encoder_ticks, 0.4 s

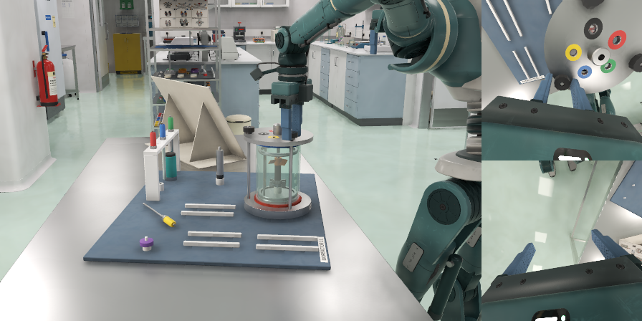R joints 117 30 -96 103 -65 92 -108, 407 -88 378, 0 0 -100, 0 100 0, 110. L joints 59 132 -78 137 -84 67 31, 162 464 221, -1 -1 -100, 43 -90 0, 36. Torso joints 467. Base. Camera -744 1142 474, 83 -49 -27, -51 -86 0
3383,2392,950,3223,1303,3094,822,110,2716,3550,1155,3603,1092,2813,2398,36,467,0,0,2048

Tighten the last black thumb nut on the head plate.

3382,2393,950,3225,1302,3093,822,110,2685,3560,1166,3607,1097,2783,2975,36,468,0,0,2048
